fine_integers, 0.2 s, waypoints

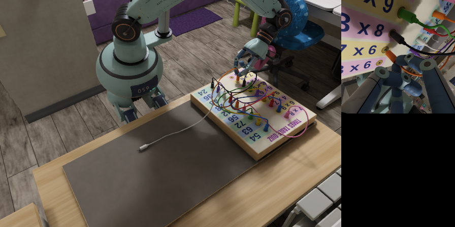R 348 283 92, 1 -70 -71, -6 -71 70, 13, tips 0 28 102, 7 0 143, -8 1 143. Base. Camera 948 -386 780, -61 34 -72, 54 84 -7
34833,28331,9239,23610,-666,448,1319,0,2849,10165,733,12,14276,-787,121,14329,0,0,0

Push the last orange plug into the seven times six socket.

34821,28430,8539,23609,-658,431,2307,0,2843,10167,-1522,-203,12852,1480,-208,12888,-5,-9,0
